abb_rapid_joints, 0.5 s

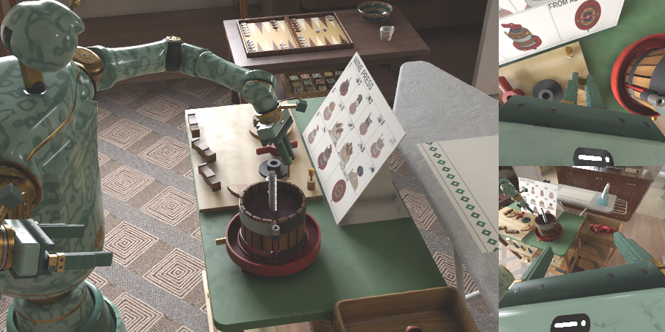R joints 9 56 78 136 -105 121 -52, 298 -378 451, 77 51 -38, 61 -75 26, 110. L joints 72 59 -67 99 -136 83 -2, 570 317 124, 36 -11 -93, -29 -96 0, 14. Torso joints 281. Base. Camera 636 -1128 1172, -9 80 -60, 100 10 -3
T_ROB_R: MoveAbsJ [8.6,56.0,77.7,135.8,-104.8,120.6,-52.4], vmax, fine, tool0;
T_ROB_R: g_MoveTo 110.0;
T_ROB_L: MoveAbsJ [71.5,58.6,-67.3,99.3,-136.4,82.9,-1.6], vmax, fine, tool0;
T_ROB_L: g_MoveTo 13.6;
Set_torso [281.1];
Set_base [0.0,0.0,0.0];

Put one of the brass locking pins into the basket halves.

T_ROB_L: MoveAbsJ [83.0,53.9,-68.1,105.0,-132.2,94.7,-12.6], vmax, fine, tool0;
T_ROB_L: g_MoveTo 0.0;
